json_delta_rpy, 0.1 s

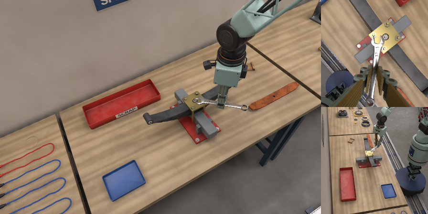R 651 95 206, 2 -1 -100, 68 -73 2, 16. Base. Camera 224 538 960, 57 -23 -79, -48 -87 -9

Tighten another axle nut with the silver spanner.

{"arm": {"position": {"x": -3.7, "y": 2.5, "z": -9.4}, "rotation": {"roll": 0.0, "pitch": 0.1, "yaw": -1.5}, "grip": 0.00}}
